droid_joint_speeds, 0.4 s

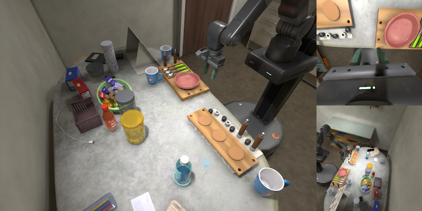R joints -5 41 94 -1 44 0, 529 -25 184, 0 -1 -100, 11 -99 1, 46. Torso joints 514. Base. Camera 1053 553 748, -25 -64 -73, -91 41 -5

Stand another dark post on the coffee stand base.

[-0.56, 0.02, -0.09, 0.02, 0.07, 0.10, 0.58, 0.000, 0.000, 0.000, 0.000]
